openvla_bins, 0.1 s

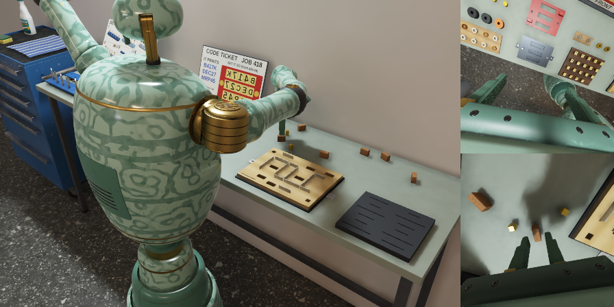R 196 -90 1544, 3 85 53, -7 53 -84, 29. L -340 -410 1514, 4 84 54, 83 28 -49, 110. Base. Camera 1692, -3 -84 -54

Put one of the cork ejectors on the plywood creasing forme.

128 128 128 128 128 128 67 128 128 128 128 128 128 255 128 128 128
